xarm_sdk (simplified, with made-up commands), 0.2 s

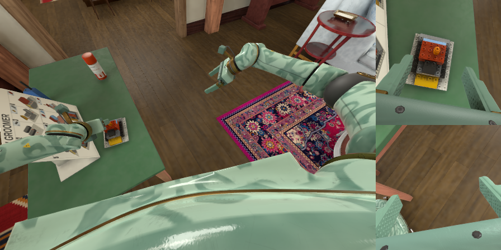R 567 -235 224, 30 57 -76, 89 -46 0, 110. L 468 296 195, 65 8 -75, 12 -99 -1, 70. Base. Camera 113 -15 685, 47 -11 -88, -23 -97 0
right.set_servo_cartesian([567.0, -234.8, 224.0, 179.9, -40.1, 62.6])
right.set_gripper_position(850)
left.set_servo_cartesian([467.8, 295.6, 195.5, -179.5, -41.3, 6.3])
left.set_gripper_position(544)
base.move(0.0, 0.0, 0.0)

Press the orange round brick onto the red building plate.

finish()
